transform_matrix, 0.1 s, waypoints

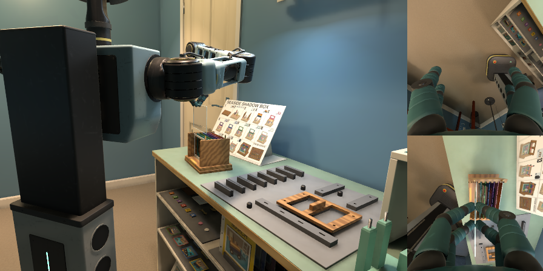R 519 -93 1097, 0 -2 -100, 68 -74 1, 0, tips 19 -6 131, 19 7 131, -19 7 130, -19 -6 130. L 385 423 1132, 0 0 -100, 0 -100 0, 112, tips 19 66 131, 19 -66 131, -19 -66 131, -19 66 131. Base. Camera -537 -507 1203, 92 33 -21, 34 -94 2
right matrix: 0.737 0.676 0.004 0.519 0.676 -0.737 -0.015 -0.093 -0.007 0.014 -1.000 1.097; gripper: 0.000; thumb: 0.019 -0.006 0.131; index: 0.019 0.007 0.131; middle: -0.019 0.007 0.130; ring: -0.019 -0.006 0.130
left matrix: 1.000 0.000 -0.002 0.385 0.000 -1.000 -0.001 0.423 -0.002 0.001 -1.000 1.132; gripper: 0.112; thumb: 0.019 0.066 0.131; index: 0.019 -0.066 0.131; middle: -0.019 -0.066 0.131; ring: -0.019 0.066 0.131
base: 0.000 0.000 0.000

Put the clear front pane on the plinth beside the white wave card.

right matrix: 0.739 0.674 0.008 0.517 0.674 -0.739 -0.007 -0.083 0.001 0.011 -1.000 1.090; thumb: 0.019 0.004 0.126; index: 0.019 -0.009 0.123; middle: -0.019 -0.007 0.124; ring: -0.019 0.008 0.123
left matrix: 1.000 0.000 -0.001 0.385 0.000 -1.000 -0.001 0.422 -0.001 0.001 -1.000 1.132
base: 0.000 -0.001 0.000
